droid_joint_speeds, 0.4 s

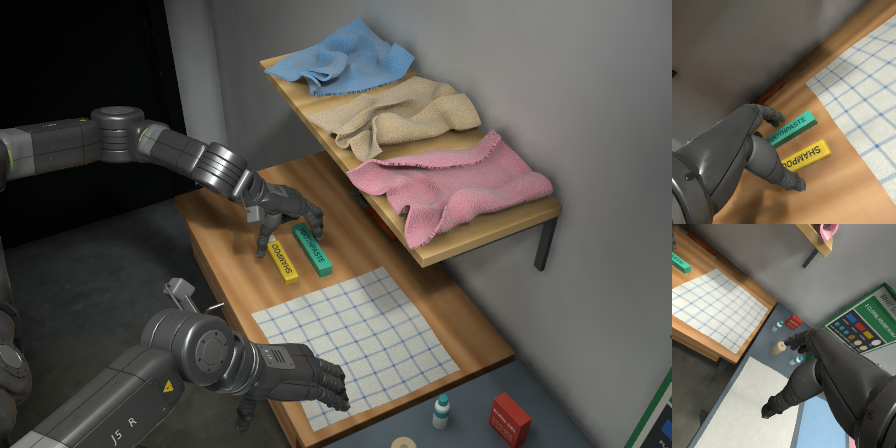R joints 35 117 -14 131 96 -54 38, 381 -367 988, 0 0 -100, 100 0 0, 96, tips 15 -12 123, 21 106 124, 4 106 125, -13 107 122, -28 104 102. L joints 78 24 -70 101 38 -91 67, 559 46 834, 0 0 -100, -100 0 0, 96, tips 15 9 124, 24 -103 125, 7 -103 125, -10 -40 66, -21 -39 60. Torso joints 190. Base. Camera 207 -861 1771, 32 66 -68, 89 -45 -1

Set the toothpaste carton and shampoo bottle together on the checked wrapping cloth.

[0.00, 0.00, 0.00, 0.00, 0.00, 0.00, 0.00, 0.00, 0.000, 0.000, 0.000, 0.000, 0.000, 0.000, 0.000, 0.000, 0.000, 0.000, 0.000, 0.000, 0.000, 0.000, 0.000, -0.01, -0.02, 0.00, -0.08, -0.02, 0.05, -0.03, 0.00, 0.000, 0.000, 0.000, 0.000, 0.000, 0.000, 0.000, 0.000, 0.000, 0.000, 0.000, 0.000, 0.000, 0.000, 0.000, 0.000, 0.000, 0.000, 0.000]
